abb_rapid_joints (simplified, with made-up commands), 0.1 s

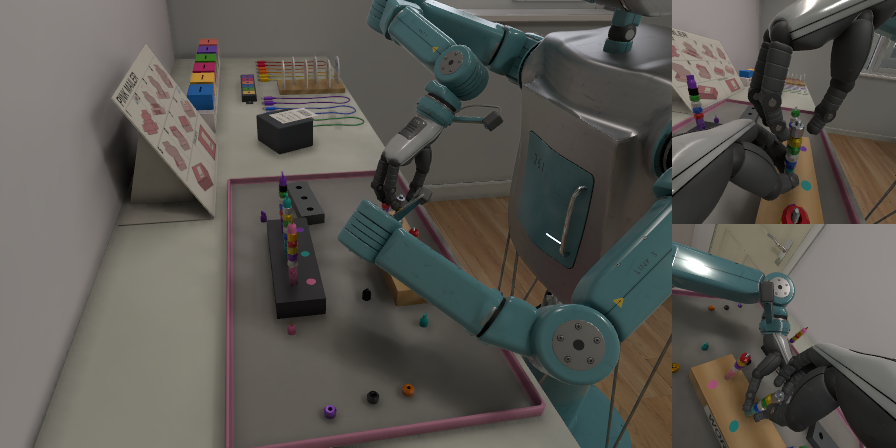R joints 121 20 -99 127 64 -78 93, 436 1 141, 0 0 -100, 95 32 0, 23, tips 15 27 124, 24 65 125, 6 65 125. L joints 58 20 -43 88 96 -83 0, 438 1 65, -67 -31 -67, -42 91 0, 7, tips 15 -36 124, 23 -57 125, 7 -59 125. Torso joints 204. Base. Camera 686 693 547, -17 -83 -54, -98 18 3
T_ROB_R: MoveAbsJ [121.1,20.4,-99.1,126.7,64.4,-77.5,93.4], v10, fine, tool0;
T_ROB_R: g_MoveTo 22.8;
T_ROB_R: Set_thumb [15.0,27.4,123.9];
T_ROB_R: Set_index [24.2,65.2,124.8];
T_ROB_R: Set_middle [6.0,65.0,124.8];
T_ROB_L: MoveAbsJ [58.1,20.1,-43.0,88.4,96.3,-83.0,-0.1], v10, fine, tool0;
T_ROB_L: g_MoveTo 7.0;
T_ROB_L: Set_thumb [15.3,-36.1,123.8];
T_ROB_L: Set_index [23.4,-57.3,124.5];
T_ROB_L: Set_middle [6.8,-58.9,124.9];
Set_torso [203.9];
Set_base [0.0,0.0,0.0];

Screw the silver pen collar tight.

T_ROB_R: MoveAbsJ [119.6,29.0,-99.3,125.7,69.1,-58.9,60.5], v400, fine, tool0;
T_ROB_R: g_MoveTo 22.9;
T_ROB_R: Set_thumb [15.0,27.9,123.9];
T_ROB_R: Set_index [24.2,64.6,124.9];
T_ROB_R: Set_middle [6.0,65.2,124.8];
T_ROB_L: MoveAbsJ [58.2,20.1,-42.9,88.5,96.3,-83.1,0.2], v10, fine, tool0;
T_ROB_L: g_MoveTo 0.0;
T_ROB_L: Set_thumb [16.1,-48.1,119.8];
T_ROB_L: Set_index [22.4,-52.2,122.6];
T_ROB_L: Set_middle [6.3,-51.6,121.9];
Set_torso [202.9];
